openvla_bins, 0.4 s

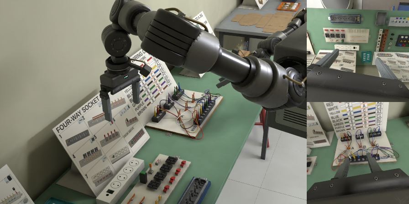R 306 -89 1773, -71 44 55, 34 -47 81, 51. L -89 17 1139, 5 87 49, -62 41 -67, 110. Base. Camera 998, -5 -87 -49

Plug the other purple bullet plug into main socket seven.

127 125 118 128 125 127 210 128 128 128 128 128 128 255 128 128 128
